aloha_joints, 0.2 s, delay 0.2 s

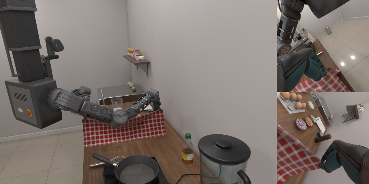R joints 46 40 -15 62 54 -61 -63, 716 -499 198, 34 -36 -87, 72 69 -1, 0, tips 15 41 123, 16 55 124, 6 46 62, -10 44 56. L joints 54 18 -66 110 91 -87 -52, 302 -69 201, -2 -2 -100, 72 69 -3, 0, tips 16 -40 123, 17 -54 124, 7 -45 63, -10 -43 56. Torso joints 391. Base. Camera -614 -1200 827, 79 54 -30, 55 -83 -5
[0.937, 0.309, -1.152, 1.918, 1.593, -1.523, -0.909, 0.00, 0.016, -0.040, 0.123, 0.017, -0.054, 0.124, 0.007, -0.045, 0.063, -0.010, -0.043, 0.056, 0.799, 0.695, -0.269, 1.089, 0.945, -1.072, -1.093, 0.00, 0.015, 0.041, 0.123, 0.016, 0.055, 0.124, 0.006, 0.046, 0.062, -0.010, 0.044, 0.056, 0.391, 0.000, 0.000, 0.000]

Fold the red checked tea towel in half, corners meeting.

[1.013, 0.322, -1.062, 1.912, 1.699, -1.608, -0.887, 0.00, 0.019, -0.071, 0.107, 0.023, -0.025, 0.107, 0.007, -0.045, 0.063, -0.010, -0.042, 0.056, 0.936, 0.658, -0.310, 1.056, 0.900, -1.151, -1.047, 0.00, 0.016, 0.054, 0.118, 0.018, 0.041, 0.119, 0.006, 0.046, 0.062, -0.010, 0.044, 0.056, 0.391, 0.000, 0.000, 0.000]
